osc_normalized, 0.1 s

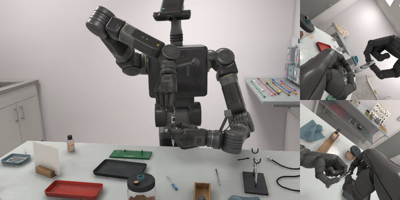R 441 -43 220, 6 2 -100, 99 -15 5, 1, tips 20 34 106, 19 55 109, 7 44 64, -10 42 57, -22 42 52. L 434 -47 172, -67 -72 18, -73 68 0, 0, tips 18 -35 106, 19 -55 108, 7 -45 63, -10 -43 56, -22 -42 51. Base. Camera 1378 -68 502, -97 -5 -24, -4 100 -4

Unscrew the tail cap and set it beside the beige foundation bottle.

[0.006, -0.002, 0.001, -0.004, -0.002, 0.215, 1.00, 0.000, 0.000, 0.000, 0.000, 0.000, 0.000, 0.000, 0.000, 0.000, 0.000, 0.000, 0.000, 0.000, 0.000, 0.000, 0.000, -0.004, 0.000, 0.000, 0.000, 0.000, 1.00, 0.000, 0.000, 0.000, 0.000, 0.000, 0.000, 0.000, 0.000, 0.000, 0.000, 0.000, 0.000, 0.000, 0.000, 0.000, 0.000, 0.000, 0.000]
